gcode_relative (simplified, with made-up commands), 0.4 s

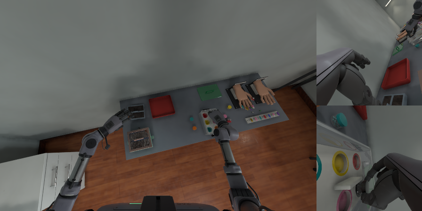R 470 -432 68, 53 -41 -75, 72 68 14, 13, tips 14 27 124, 22 66 125, 5 44 63, -12 42 56, -28 40 51. L 384 206 190, 45 -38 -81, -50 65 -58, 96, tips 15 12 123, 26 -105 124, 5 -106 125, -16 -106 122, -40 -102 103. Base. Head 0 69. Camera 216 0 898, 36 0 -93, 0 -100 0

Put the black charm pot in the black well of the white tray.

T1 G91 G1 X-0.6 Y0.8 Z-0.8 A0.0 B0.0 C0.0 S0.0
T1 M100 (thumb) -2.4 -12.3 2.7
T1 M100 (index) 1.0 11.8 3.6
